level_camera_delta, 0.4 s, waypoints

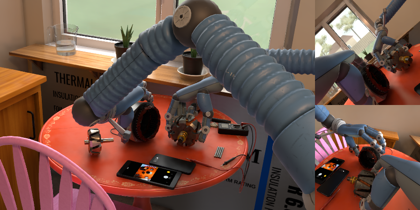R 129 635 1237, -9 92 -39, -95 4 30, 55, tips 24 18 198, 25 126 200, 11 71 102, -19 69 90. L -48 586 1245, 15 78 61, -41 61 -68, 143, tips 27 7 198, 37 -164 199, 7 -160 199, -22 -160 194. Camera 671, 2 39 92, 100 -5 0

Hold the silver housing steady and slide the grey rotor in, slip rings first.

R503468492494538487487t504527497i504475497m500500500r500500500 L500500499500500500490t500494500i500501501m500508500r500508500
